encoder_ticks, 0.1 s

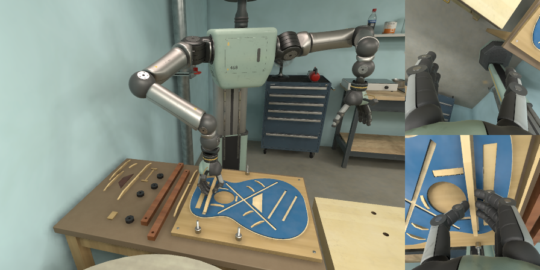R joints 71 46 -107 105 -63 -20 -99, 423 -231 53, -1 0 -100, -42 -91 0, 9, tips 0 -14 145, 23 12 146, 0 12 146, -23 13 146. L joints 134 81 -137 127 -84 3 -137, 371 414 276, -1 1 -100, 0 -100 -1, 126, tips 0 76 145, 23 -74 147, 0 -74 147, -23 -74 147. Torso joints 928. Base. Camera 1226 -391 670, -90 15 -41, 17 98 -3
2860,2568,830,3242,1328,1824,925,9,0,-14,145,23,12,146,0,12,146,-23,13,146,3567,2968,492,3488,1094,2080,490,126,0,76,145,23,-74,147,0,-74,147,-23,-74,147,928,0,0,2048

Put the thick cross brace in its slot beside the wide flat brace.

2856,2572,828,3239,1335,1821,917,0,0,-11,144,23,10,145,0,10,146,-23,11,145,3567,2968,492,3487,1094,2080,490,126,0,76,145,23,-74,147,0,-74,147,-23,-74,147,928,0,0,2048
